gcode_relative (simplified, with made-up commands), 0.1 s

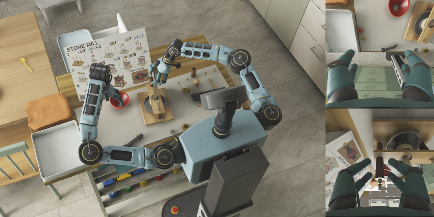R 563 77 151, 6 45 -89, -99 13 0, 35, tips 19 -26 131, 19 26 131, -19 26 131, -19 -26 131. L 402 361 299, 0 -1 -100, 0 -100 1, 108, tips 19 62 131, 19 -62 131, -19 -62 131, -19 62 131. Base. Camera -531 489 1649, 51 -21 -83, -38 -93 1

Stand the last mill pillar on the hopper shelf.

T1 G91 G1 X-0.2 Y-2.9 Z2.0 A0.0 B0.0 C0.0 S35.8
T2 G91 G1 X0.0 Y0.0 Z0.0 A0.0 B0.0 C0.0 S107.4
